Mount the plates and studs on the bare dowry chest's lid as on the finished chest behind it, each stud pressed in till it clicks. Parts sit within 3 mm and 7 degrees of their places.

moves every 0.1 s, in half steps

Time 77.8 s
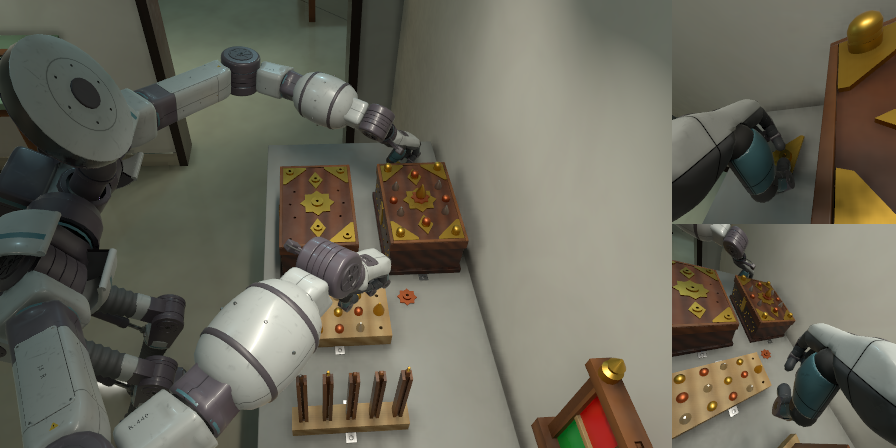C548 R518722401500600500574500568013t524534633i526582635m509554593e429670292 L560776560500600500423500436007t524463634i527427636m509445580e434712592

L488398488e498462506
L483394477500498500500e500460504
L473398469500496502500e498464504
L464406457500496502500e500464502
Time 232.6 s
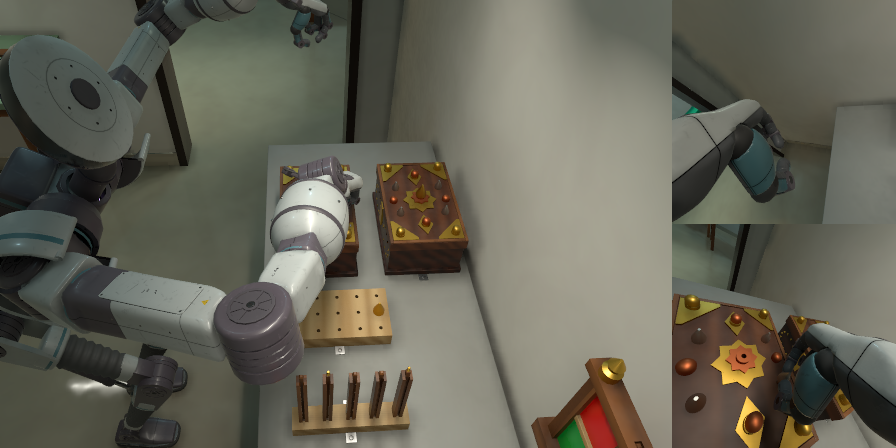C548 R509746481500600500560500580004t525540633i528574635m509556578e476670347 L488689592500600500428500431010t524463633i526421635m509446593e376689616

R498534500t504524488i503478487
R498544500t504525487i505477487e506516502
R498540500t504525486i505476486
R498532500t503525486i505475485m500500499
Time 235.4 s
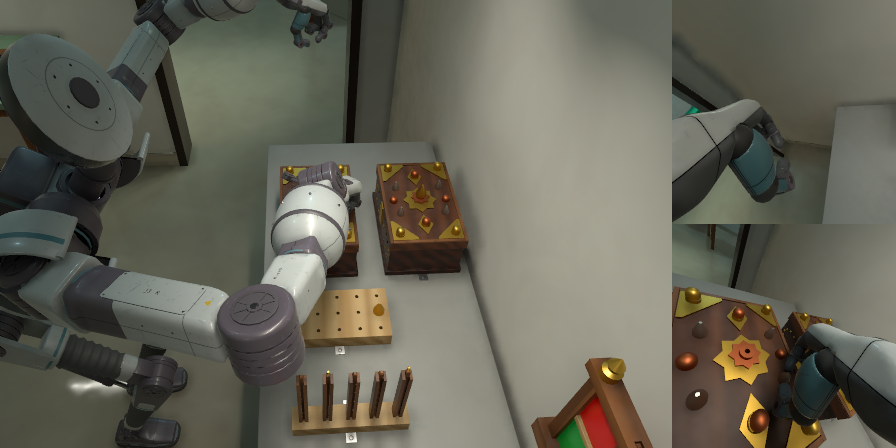C548 R509749481500600500560500580013t524535634i526582635m509555591e476671348 L488689592500600500428500431010t524463633i526421635m509446593e376688616

R507448484500504500500
R515456461500512500500m500500501e479476469
R518472455500514500500e479480467
R511488472
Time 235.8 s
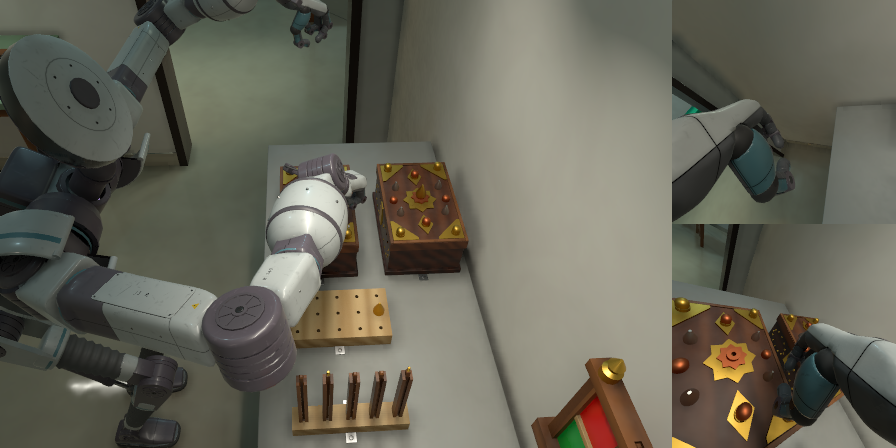C548 R511740475500600500565500576013t524535634i526582635m509554593e473667343 L487689592500600500428500431010t524463633i526421635m509446593e376688616

hold
hold
R500500502
hold
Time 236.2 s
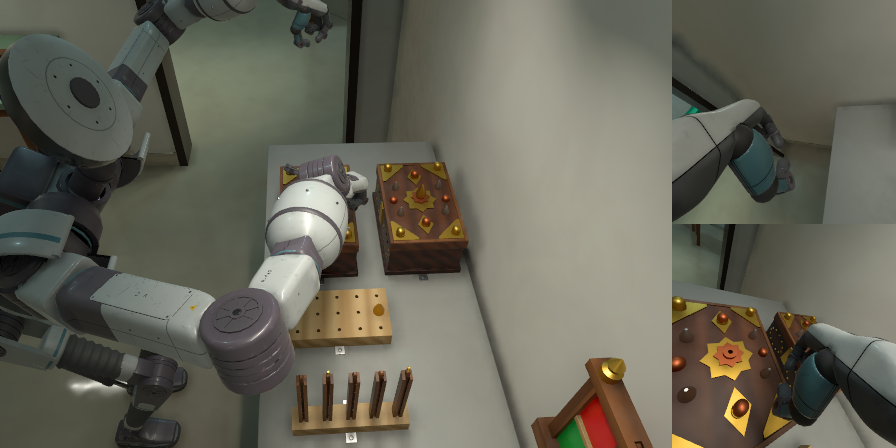C548 R512740475500600500565500576013t524535634i526582635m509554593e472666342 L488689592500600500428500431010t524463633i526421635m509446593e376688616

hold
Re494474506
Re489452516
Re485438519
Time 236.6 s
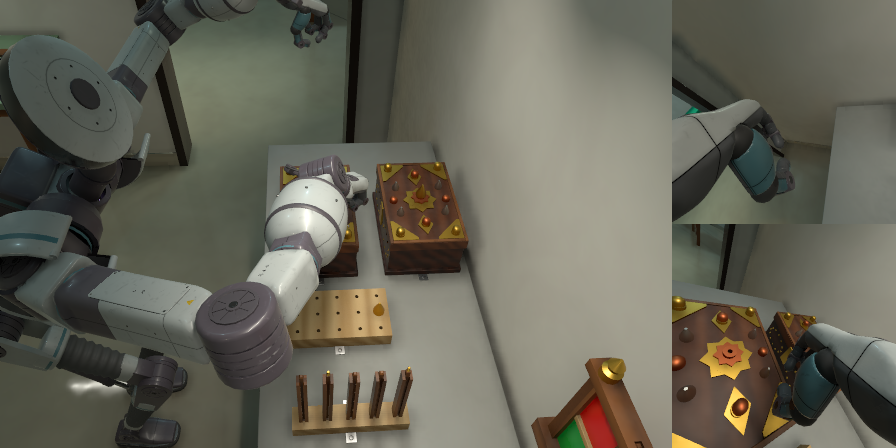C548 R512740474500600500565500576013t524535634i526582635m509554593e471662343 L488689592500600500428500431010t524463633i526421635m509446593e376689616

Re483436521
Re483438523
R498500500e483440527
Re483444527
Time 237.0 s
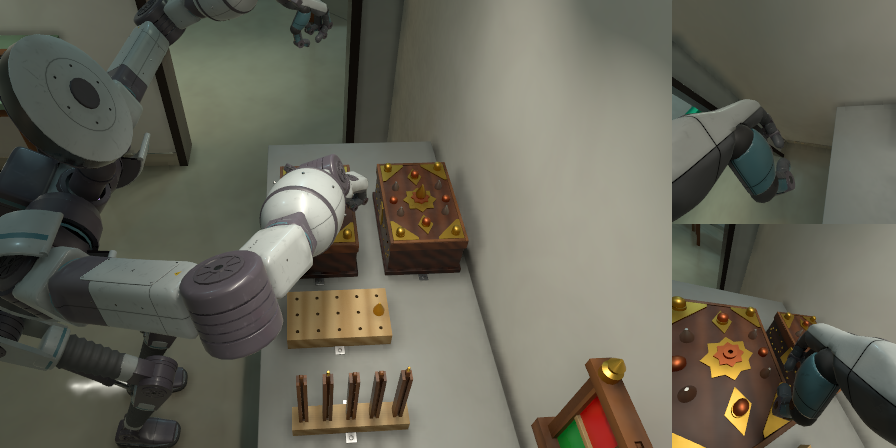C548 R512740474500600500565500576013t524535634i526582635m509554593e468649348 L487689592500600500428500431010t524463633i526421635m509446593e376688616

R500500500
Re494484506
hold
hold
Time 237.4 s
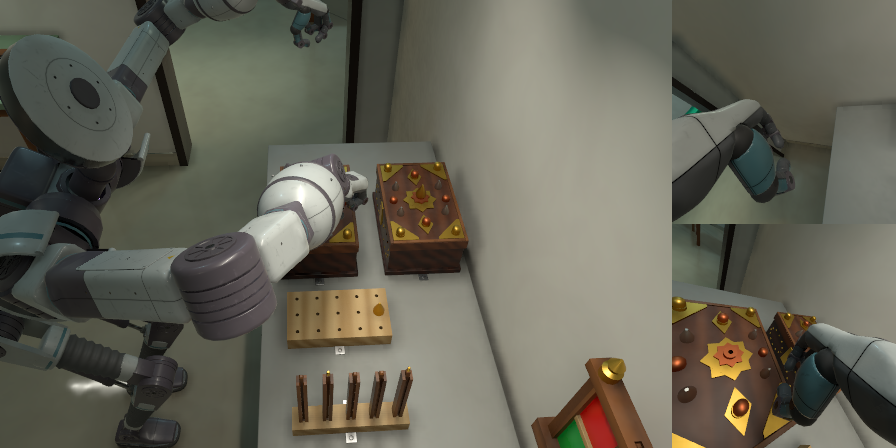C548 R512740474500600500565500576013t524535634i526582635m509554593e466644350 L488689592500600500428500431010t524463633i526421635m509446593e376688616

hold
R502500496500502500500t500499500
R511500472500510500500t500497500i499503500e501528466
R522504443500518500500e500558434
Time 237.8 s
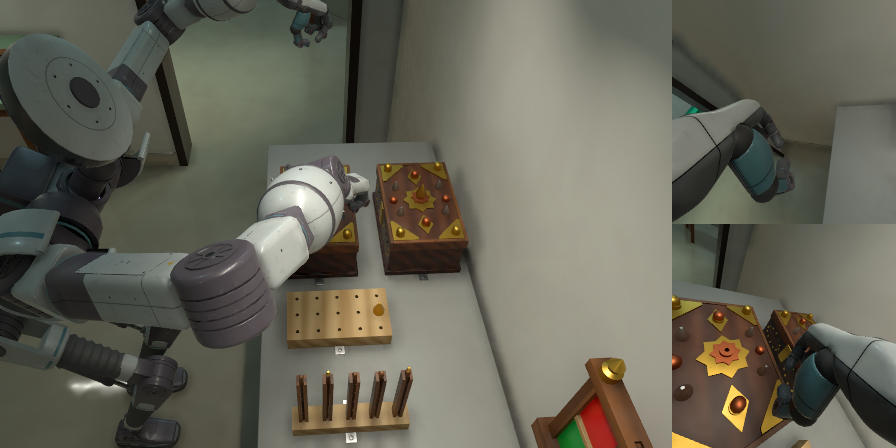C548 R513739471500600500569500573015t524533633i526583635m509554593e466646348 L487689592500600500428500431010t524463633i526421635m509446593e376688616

R531516415500526500500e499590410
R538528399500530500500e489586408
R542536393500532500500e479556423
R540540397500532500500
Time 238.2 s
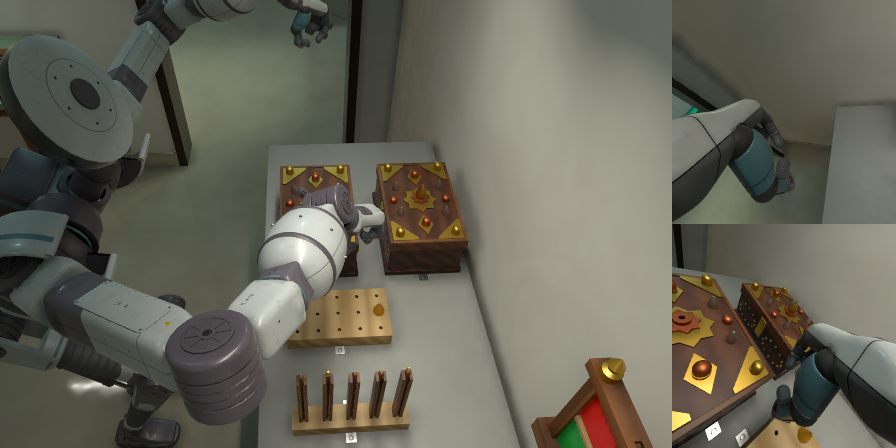C548 R522745450500600501583499556017t524532634i525585635m509554593e464661330 L488689591500600500428500431010t524463633i526421635m509446593e376688616

R538544401498532500500
R538550401498532500500e476528451
R538554403498532500500e479530459
R535558409500532500500e481530463
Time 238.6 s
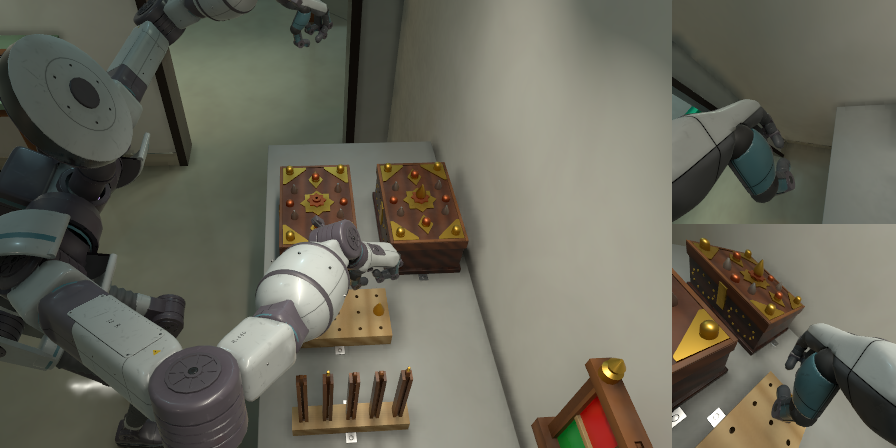C548 R529756430500600501593500536017t524532634i525585635m509554593e459668320 L487689592500600500428500431010t524463633i526421635m509446593e376688616

R527558431500528500500
R516552455498522498500
R507532478
R502512492498504500500
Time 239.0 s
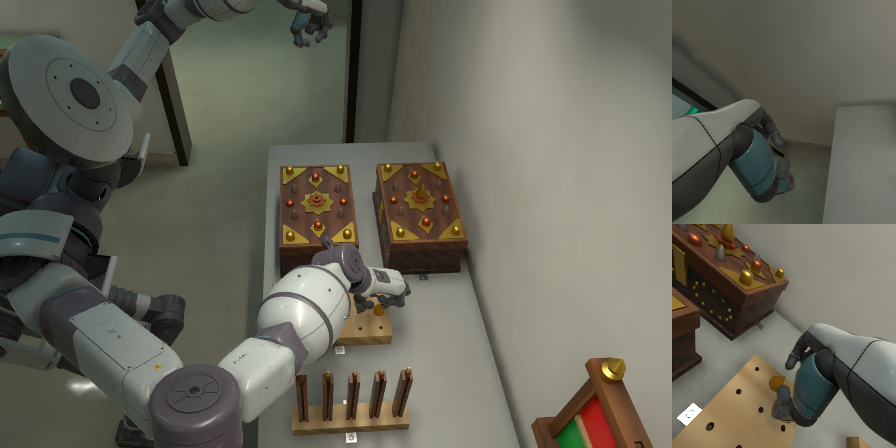C548 R533764422500600501597499523017t524532634i525585635m509554593e458674316 L488689592500600500428500431010t524463633i526421635m509446593e376688616

hold
hold
hold
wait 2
R502514502
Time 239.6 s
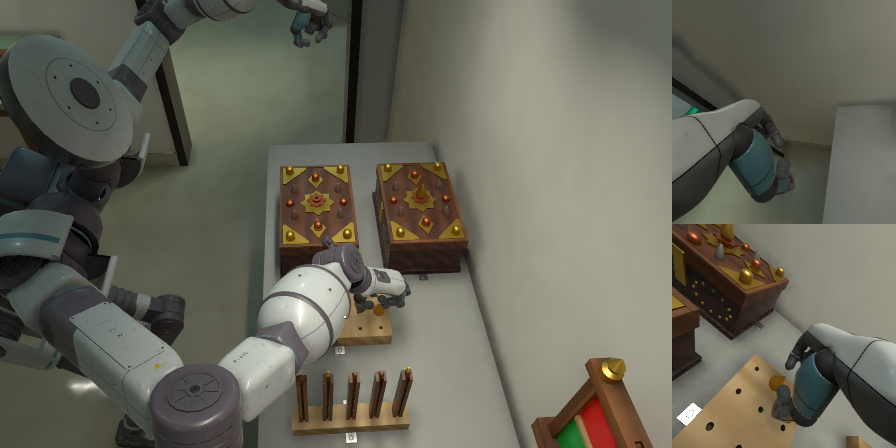C548 R533764422500600500597500523017t524532634i525585635m509554593e458674316 L488689592500600500428500431010t524463633i526421635m509446593e376688616

R502530504
R502538502
R502532500
R500518500
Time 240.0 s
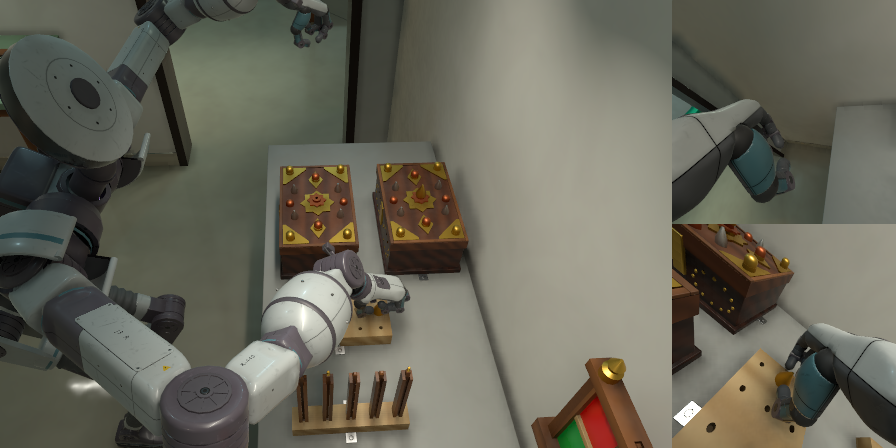C548 R533771422500600500597500523017t524532634i525585635m509554593e459677317 L488689592500600500428500431010t524463633i526421635m509446593e376688616

hold
hold
R500500500t500502500i500498500
Rt500505500i501495500
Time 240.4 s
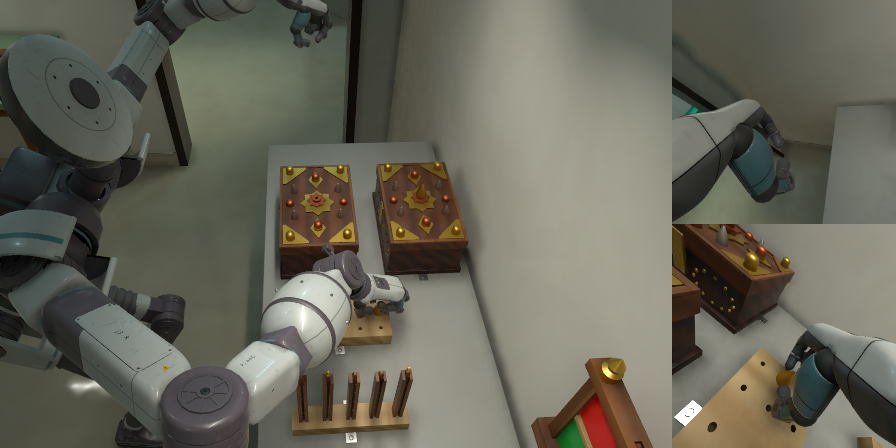C548 R533771422500600500597500523016t524533634i525584635m509554593e460678317 L487689592500600500428500431010t524463633i526421635m509446593e376688616

hold
Ri501495500
Rt500497500i500495500
Ri500498500
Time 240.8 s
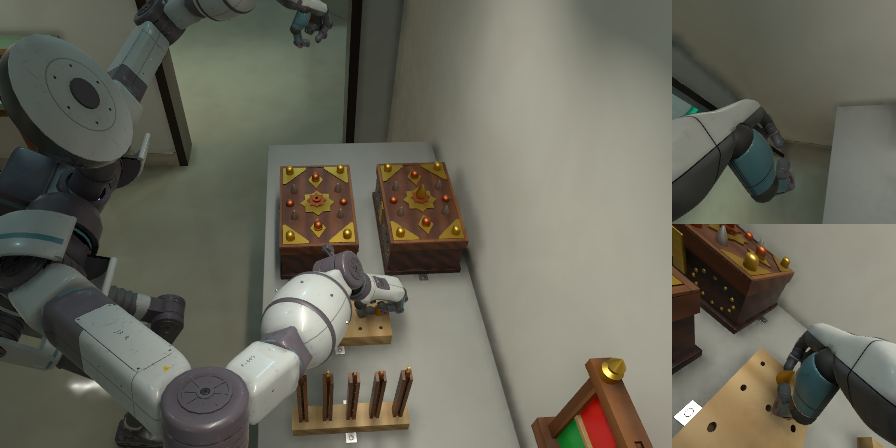C548 R533771422500600500597500523011t524534634i526578636m509554593e460678317 L487689592500600500428500431010t524463633i526421635m509446593e376688616

Rt501503498i501496498m500500499
Rt501510496i502492496m500499496
Rt501514495i502489494
Rt501512495m500500496
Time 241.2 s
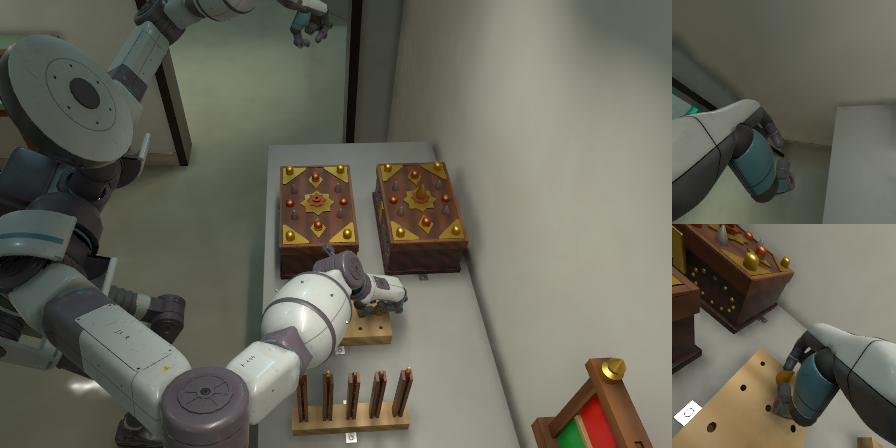C548 R533771422500600500597500523009t524536633i527577635m509553589e460678317 L487689592500600500428500431010t524463633i526421635m509446593e376688616

Rt501514495i502487494m500500496
Rm500500496
Rm500500496
R500498500m500500496
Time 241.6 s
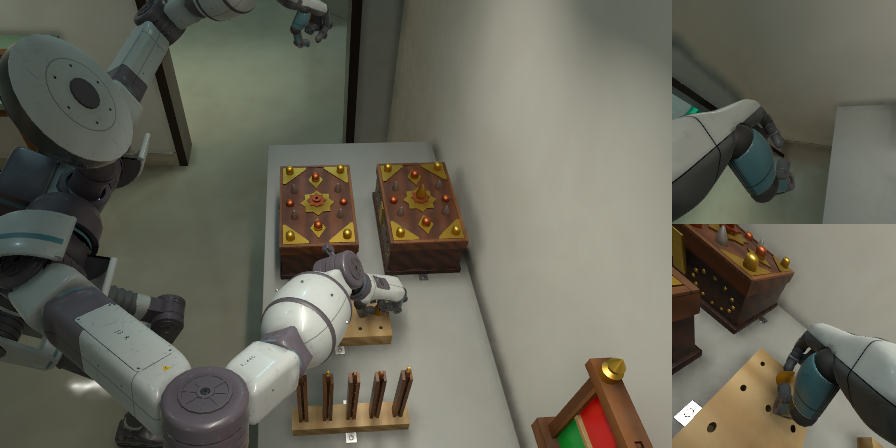C548 R533771422500600500597500523009t524536633i527577635m509554584e460678317 L487689592500600500428500431010t524463633i526421635m509446593e376688616

R500476500
R500450500m500500496e488472494
R498428504e486458497
R494420510e488458502
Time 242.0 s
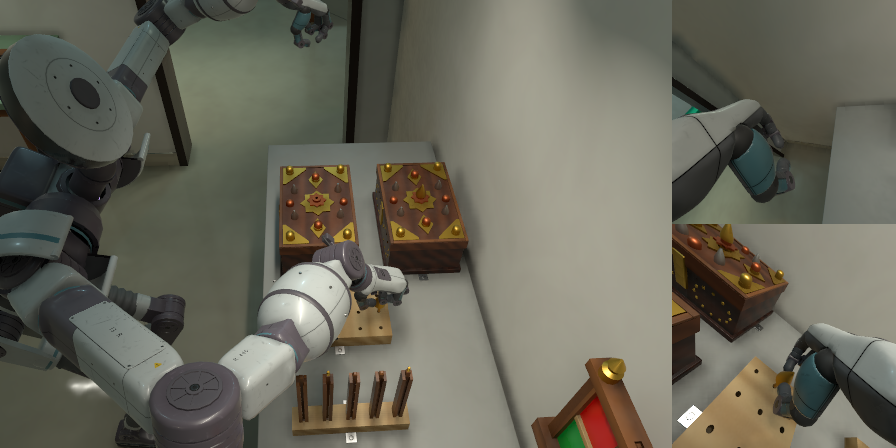C548 R533761423500600500597500523009t524536634i527577635m509554580e458673316 L488689592500600500428500431010t524463633i526421635m509446593e376688616

R485414531m500502498e494454510
R474412553
R461422571500500500500e517480531
R455432580e523484537
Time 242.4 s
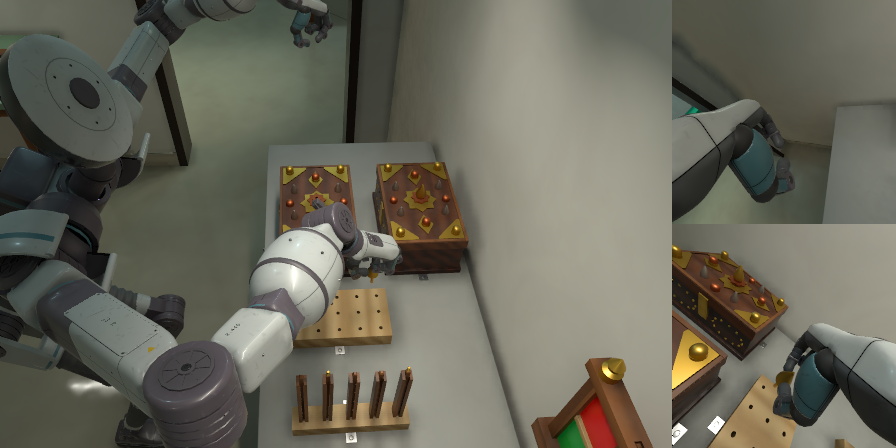C548 R526744434500600500597499523010t524536634i527577635m509556578e458665320 L487689592500600500428500431010t524463633i526421635m509446593e376688616

R453442586
R451446590
R448452594
R446458596e527456575
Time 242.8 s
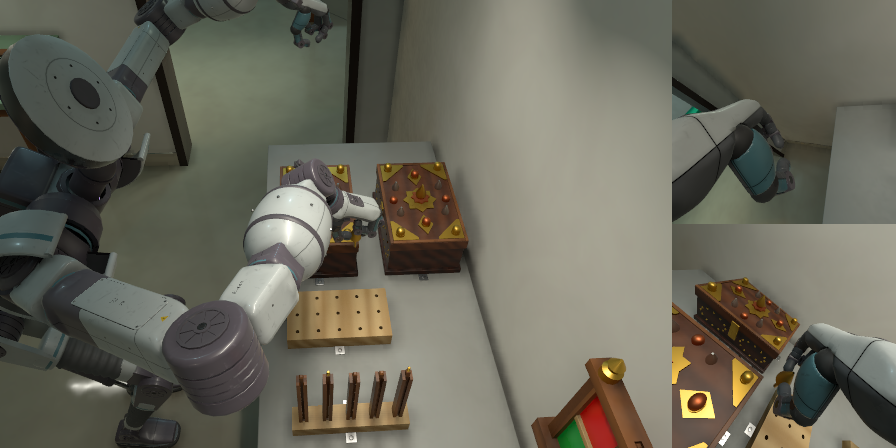C548 R516733452500600500597500523010t524536634i527577635m509556578e464659332 L488689592500600500428500431010t524463633i526421635m509446593e376688616

R444466596e527458583
R446468596e525460585
R446474596e533490581
R446480598e539510587
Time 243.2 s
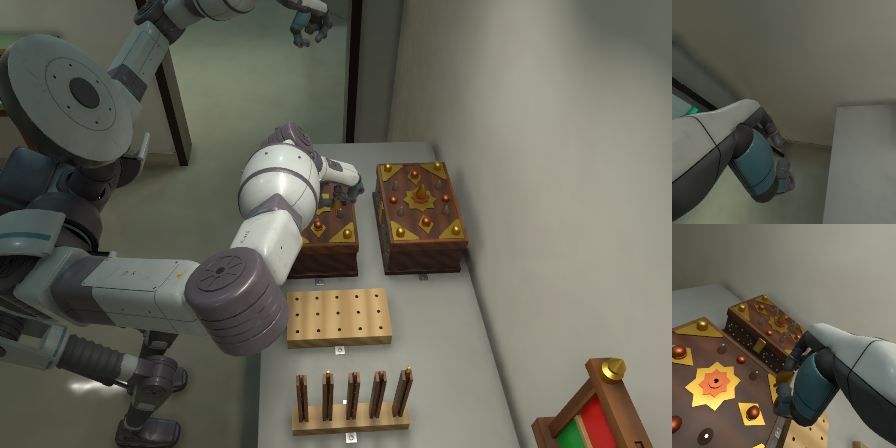C548 R504727472500600500597500523010t524536634i527577635m509556578e470652349 L487689592500600500428500431010t524463633i526421635m509446593e376688616

R444496600e535504593
R446504596
R455520574
R470532549
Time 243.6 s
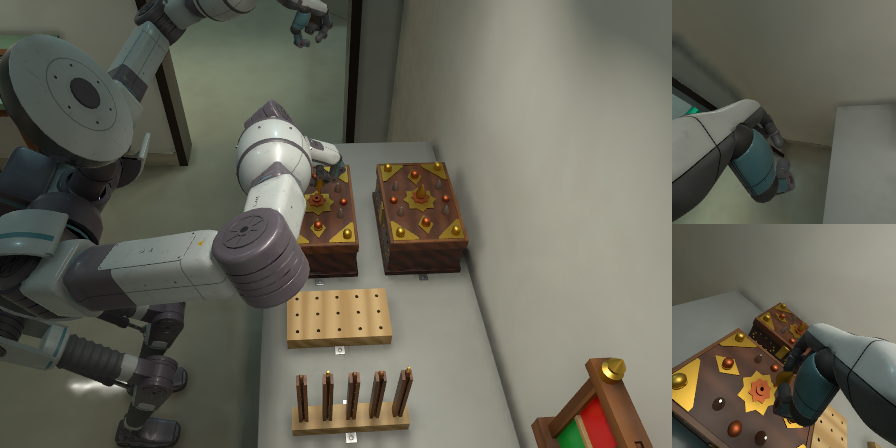C548 R494730490500600499597500523010t524536634i527577635m509556578e476652368 L487689592500600500428500431010t524463633i526421635m509446593e376688616

R487526522502500500500
hold
hold
R500500498
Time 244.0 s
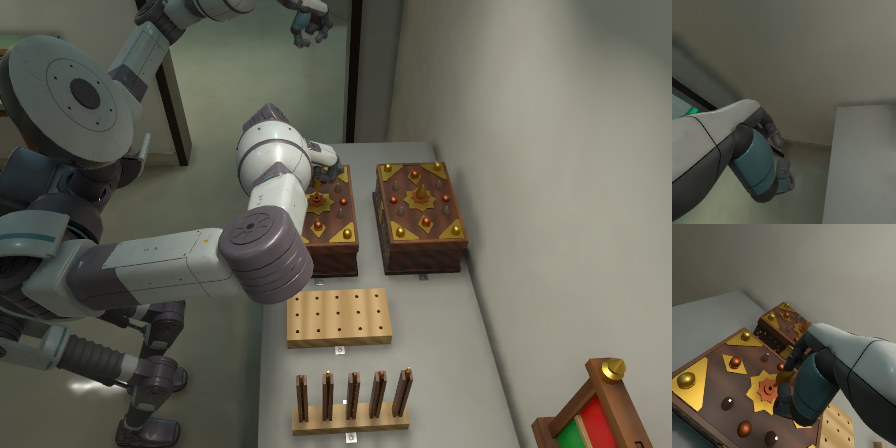C548 R493732491500600500597500523010t524536634i527577635m509556578e477654371 L488689592500600500428500431010t524463633i526421635m509446593e376688616

hold
hold
hold
hold
R498508502
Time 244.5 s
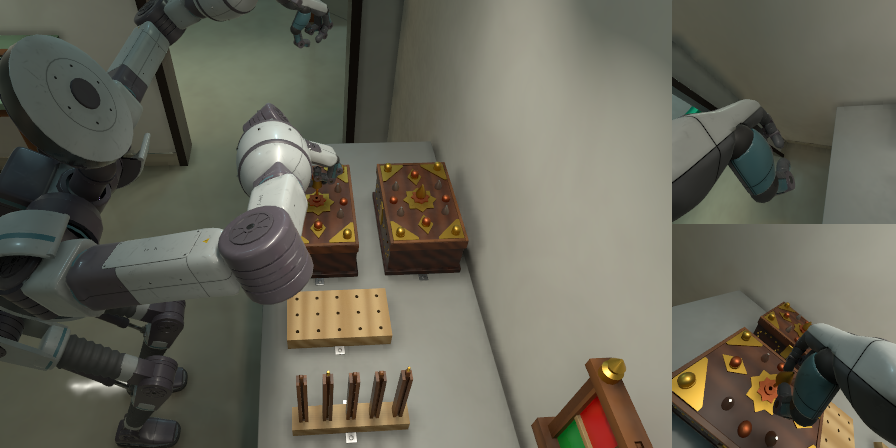C548 R493732492500600500597500523010t524536634i527577635m509556578e477654371 L488689592500600500428500431010t524463633i526421635m509446593e376688616

R498518504
R498524502
R500520500
R500512500
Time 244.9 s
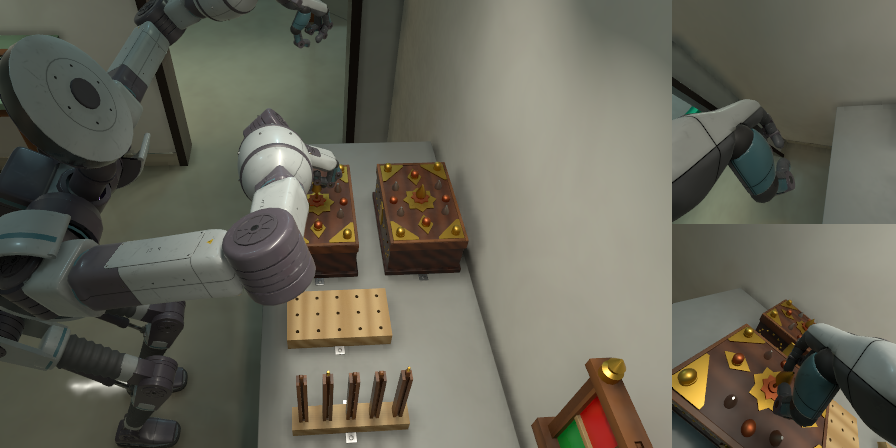C548 R493737492500600500597500523010t524536634i527577635m509556578e478656372 L488689592500600500428500431010t524463633i526421635m509446593e376688616

hold
hold
hold
R500502500
R502506500
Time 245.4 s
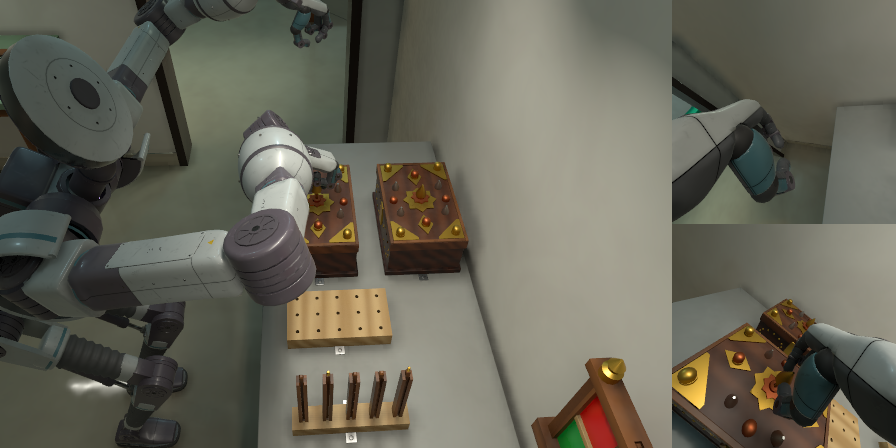C548 R493737492500600500597500523010t524536634i527577635m509556578e479657372 L488689592500600500428500431010t524463633i526421635m509446593e376688616

R502512500
R502516500
hold
R500504500
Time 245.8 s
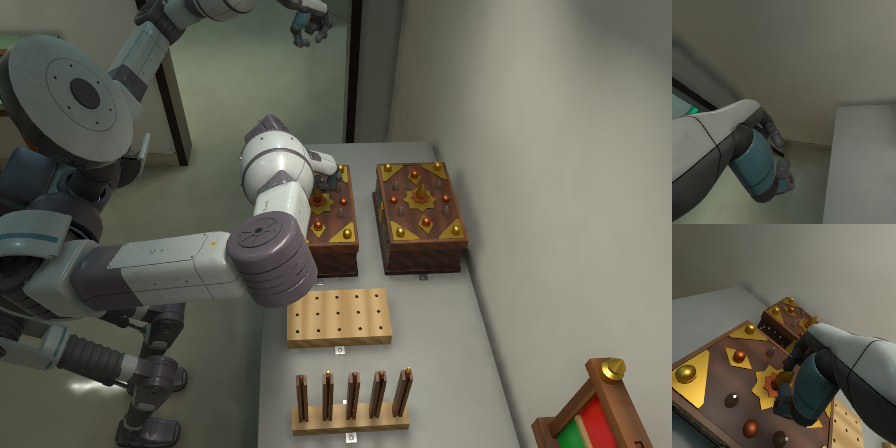C548 R493740492500600500597500523010t524536634i527577635m509556578e479658373 L488689592500600500428500431010t524463633i526421635m509446593e376688616

hold
hold
R498502500
R496506500t502514493i502487494
R498512500
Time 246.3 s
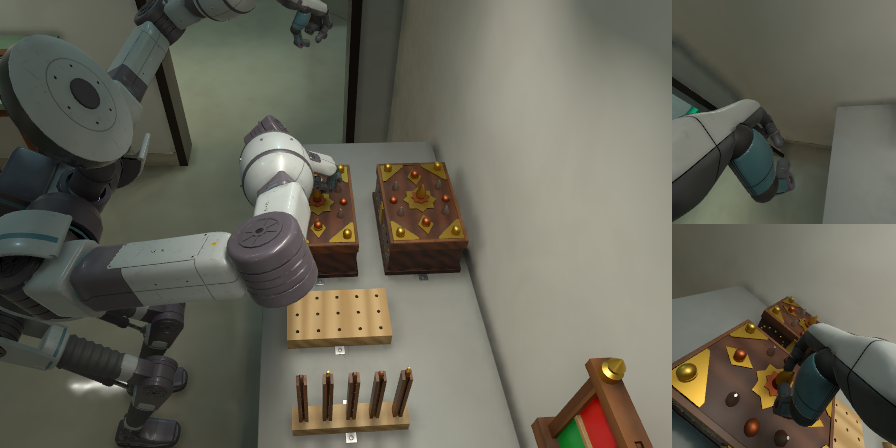C548 R493741492500600500597499523010t524536634i526577635m509556578e479659373 L488689592500600500428500431010t524463633i526421635m509446593e376688616

R498514500
R498510500
hold
R500500500
hold
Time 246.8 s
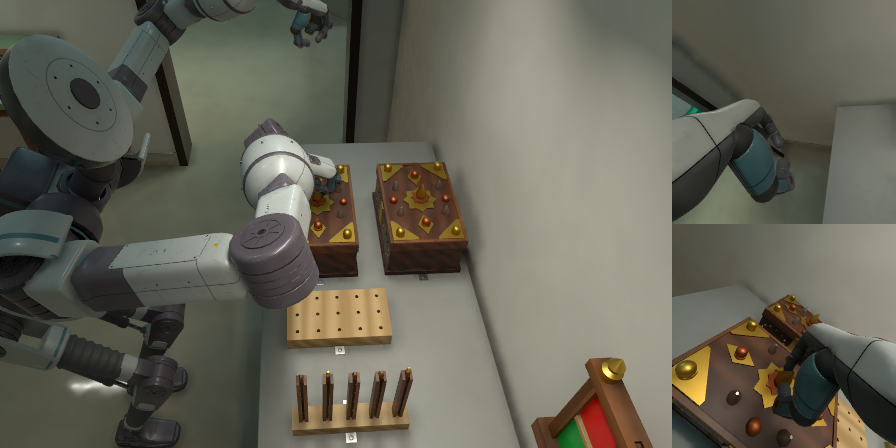C548 R493743492500600500597500523010t524536634i526577635m509556578e480660373 L488689592500600500428500431010t524463633i526421635m509446593e376688616

R500502500t502516492i503484492
R500512500t503524487i505478487m500500501e500498506
R500524500t503525487i505477487
R500532500t503526486i505475486
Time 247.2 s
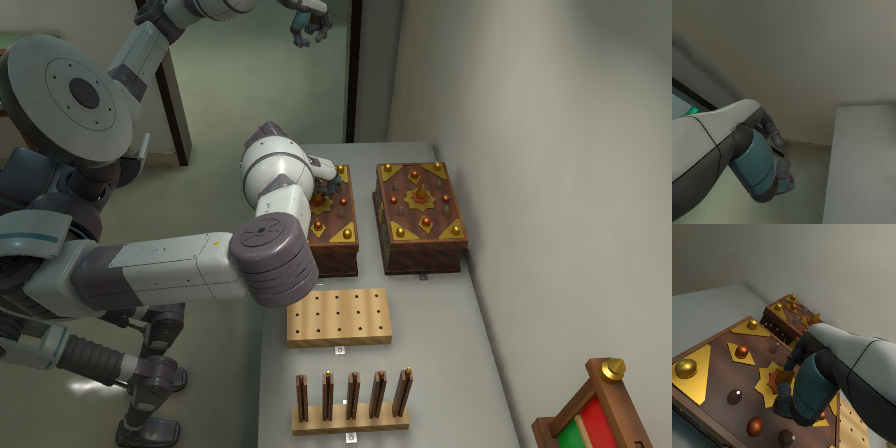C548 R493744492501600501597499523010t524536633i526578635m509556579e480660374 L487689592500600500428500431010t524463633i526421635m509446593e376688616

R498540500
R500540500t503526487m500500499
hold
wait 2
R500524502
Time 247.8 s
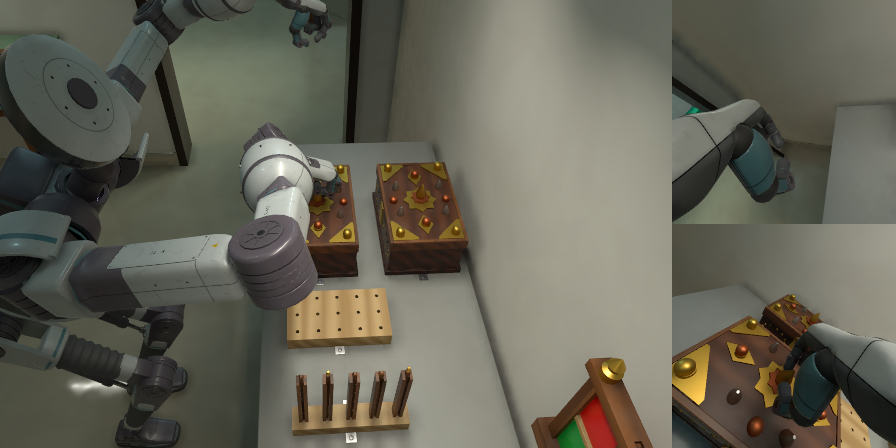C548 R493745492502600502597498523010t525536632i527578635m509556578e480661373 L487689591500600500428500431010t524463633i526421635m509446593e376688616

R500510502
R498502502
R498496502
R498496502
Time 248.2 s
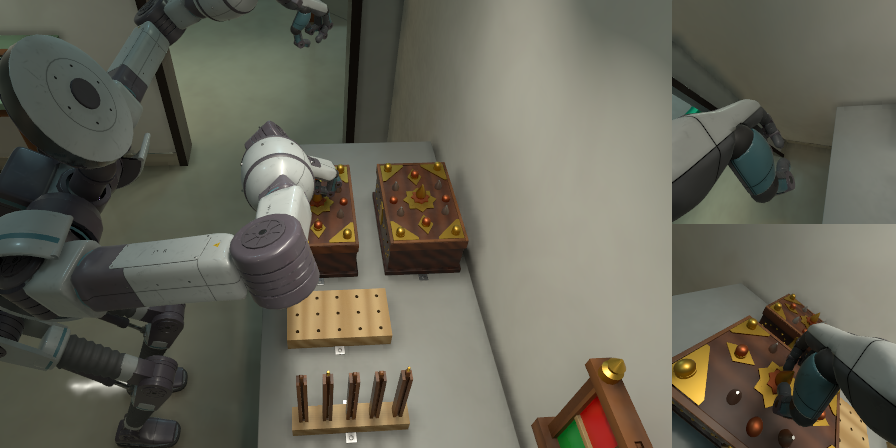C548 R493744492500600501597499523010t524536634i527577636m509556578e480660373 L488689592500600500428500431010t524463633i526421635m509446593e376688616

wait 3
Rt501514494i502486493
Rt500500499i500499500
Rt500499500i500501500
hold
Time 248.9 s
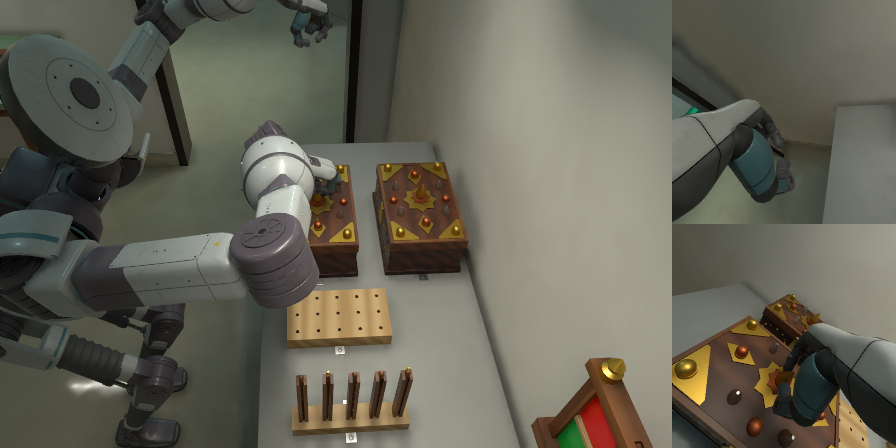C548 R493744492500600500597499523010t524536634i527578637m509556578e480660373 L488689592500600500428500431010t524463633i526421635m509446593e376688616

R500500500t500498500i500501499
R500502500t500498500i500501500
Rt500495500i499505500m500500501
Rt500494500i499508500m500499506
Rt500497500i499506499m500500507
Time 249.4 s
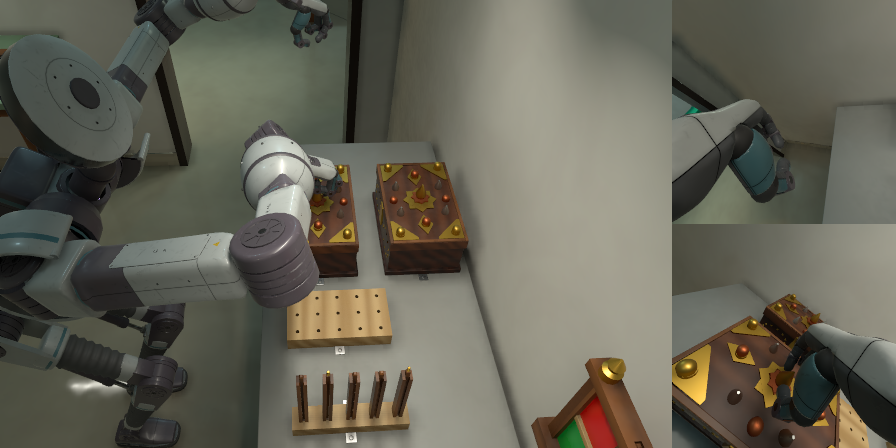C548 R493744492500600500597500523017t524531634i526583636m509555580e480660374 L488689592500600500428500431010t524463633i526421635m509446593e376688616

Rm500500507
Rm500500507
Rm500499506
Ri500499500m500499505
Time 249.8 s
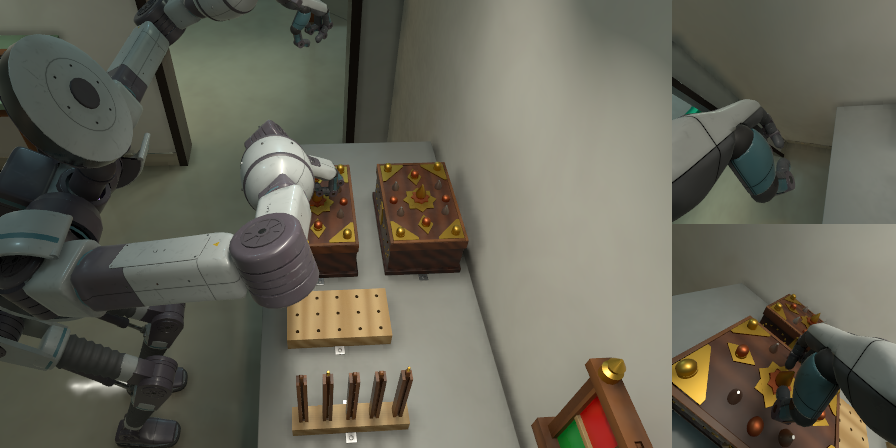C548 R493744492500600500597500523019t524530634i526586635m509555590e480660374 L487689592500600500428500431010t524463633i526421635m509446593e376688616

hold
R500484500m500500502
R500458500
R502434494500502500500
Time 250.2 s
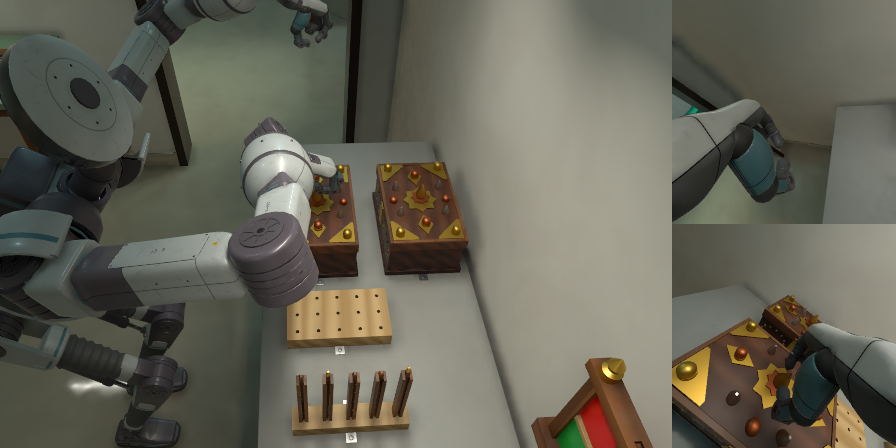C548 R493740492500600500597500523019t524530634i526585635m509554593e479658373 L488689592500600500428500431010t524463633i526421635m509446593e376688616

R501422482500504500500e477454477
R504422458500508500500t500503500i500498500
R505424430500512500500t500504498i500496498m500500499
R505434408500516500500t500503500i500498500e473492415
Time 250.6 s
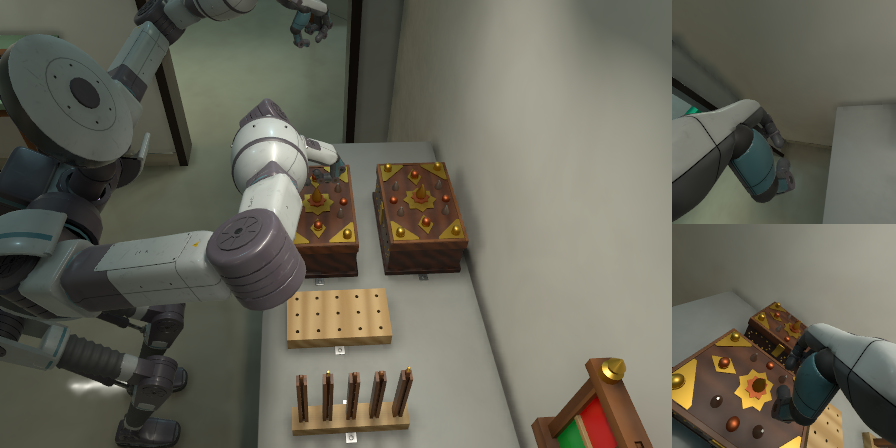C548 R493724484501600500598499518016t524533633i526583635m509554593e474650364 L487689592500600500428500431010t524463633i526421635m509446593e376688616

R508438400500516500500t499495505i498505505e475512407
R507456406498514502500t498488508i497513509m500500501
R507476422498512502500t497486508i497515509
R504490448498508502500t497490505
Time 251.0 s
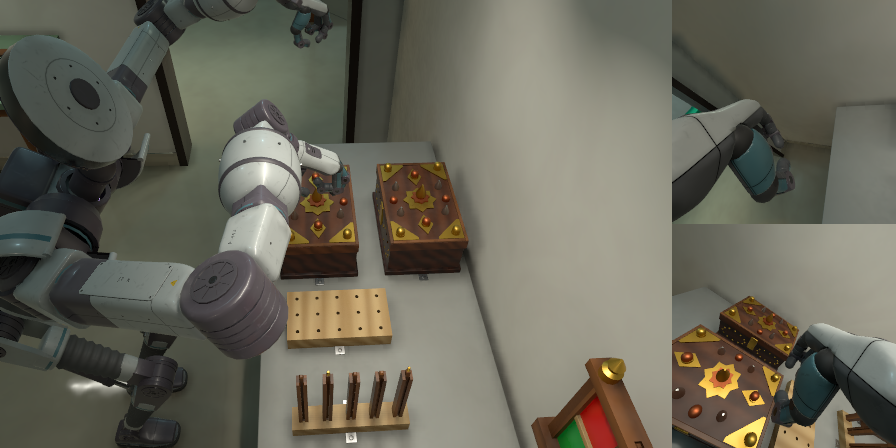C548 R494715467501600501600499509027t523526639i524591642m509554592e468651346 L488689591500600500428500431010t524463633i526421635m509446593e376688616

R501498476498504500500t498494503
Ri500501500
hold
Rt502500500
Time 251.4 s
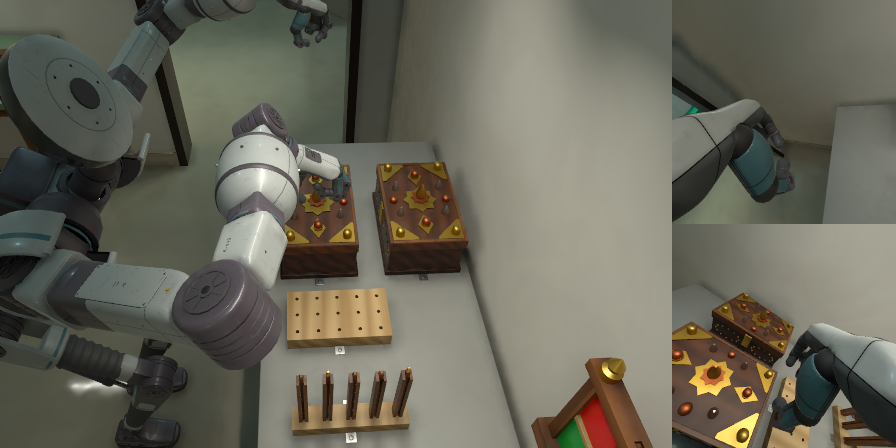C548 R495714462501600500600499506038t520518643i522598645m509554593e467652344 L487689592500600500428500431010t524463633i526421635m509446593e376688616

hold
hold
hold
hold
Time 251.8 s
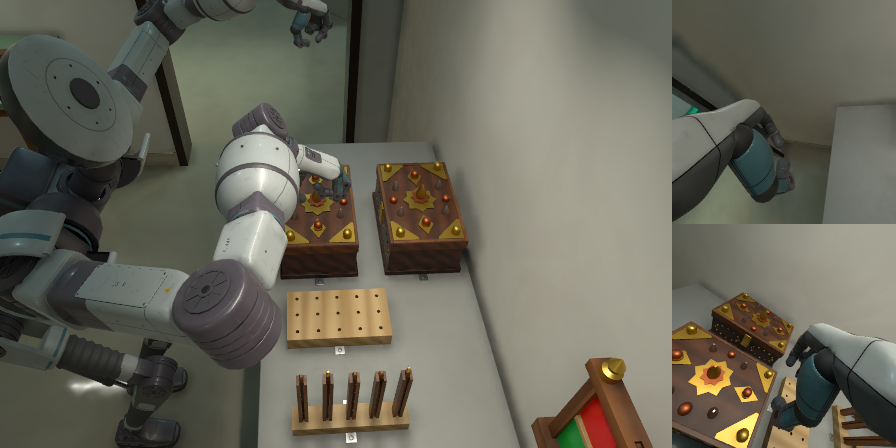C548 R495714462501600500600499506038t522518643i522598645m509554593e467652344 L487689592500600500428500431010t524463633i526421635m509446593e376688616

hold
hold
hold
hold
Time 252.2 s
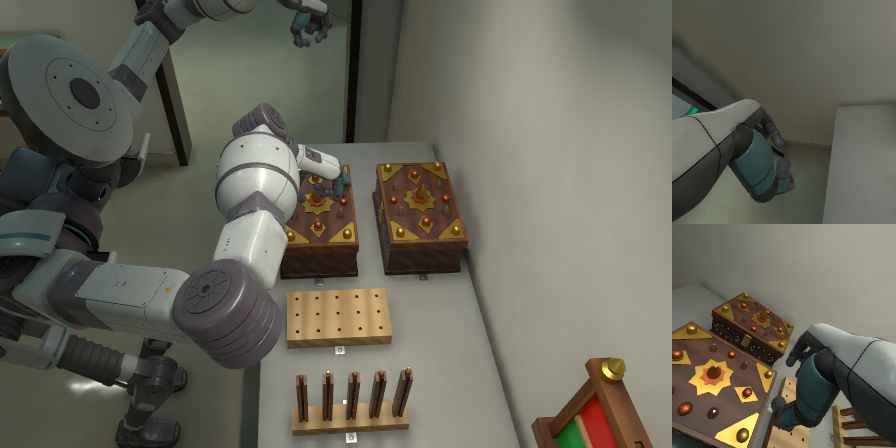C548 R495714462501600500600499506038t522518643i522598645m509554593e467652344 L488689592500600500428500431010t524463633i526421635m509446593e376688616

hold
hold
hold
hold
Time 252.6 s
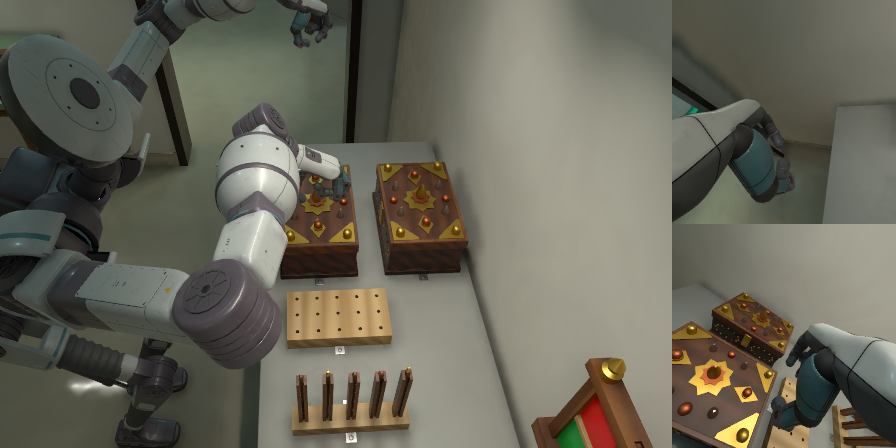C548 R495714462501600500600499506038t522518643i522598645m509554593e467652344 L488689592500600500428500431010t524463633i526421635m509446593e376688616

done
